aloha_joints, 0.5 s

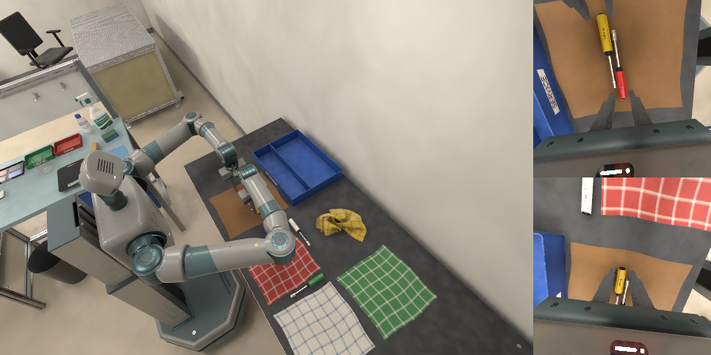R joints 87 28 -87 114 88 -93 -5, 525 -81 49, 0 0 -100, -100 -2 0, 33. L joints 85 30 -84 118 87 -95 -2, 507 89 50, 0 0 -100, -100 0 0, 33. Torso joints 620. Base. Camera 322 -797 1150, 23 60 -77, 85 -50 -13
[1.481, 0.519, -1.468, 2.058, 1.525, -1.654, -0.035, 0.26, 1.513, 0.496, -1.510, 1.994, 1.530, -1.619, -0.094, 0.26, 0.620, 0.000, 0.000, 0.000]

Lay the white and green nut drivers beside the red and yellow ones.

[1.516, 0.341, -1.455, 1.881, 1.547, -1.678, -0.033, 0.26, 1.530, 0.723, -1.473, 2.029, 1.569, -1.642, -0.628, 0.26, 0.619, 0.000, 0.000, 0.000]
